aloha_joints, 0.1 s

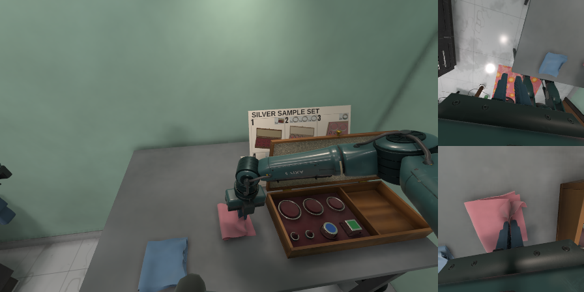R joints 81 33 -109 98 -102 67 66, 436 -133 25, 0 0 -100, 4 -100 0, 4. L joints 108 81 -91 123 -78 103 -137, 339 349 282, -1 0 -100, 1 -100 0, 16. Torso joints 427. Base. Head -8 37. Camera 115 -12 568, 79 -11 -60, -13 -99 0
[1.882, 1.421, -1.590, 2.144, -1.366, 1.795, -2.389, 0.15, 1.414, 0.573, -1.909, 1.706, -1.778, 1.175, 1.159, 0.03, 0.427, 0.000, 0.000, 0.000, -0.133, 0.650]

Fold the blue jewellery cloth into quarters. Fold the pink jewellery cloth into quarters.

[1.883, 1.421, -1.589, 2.144, -1.366, 1.795, -2.389, 0.15, 1.415, 0.576, -1.905, 1.707, -1.770, 1.176, 1.154, 0.14, 0.427, 0.000, 0.000, 0.000, -0.133, 0.650]
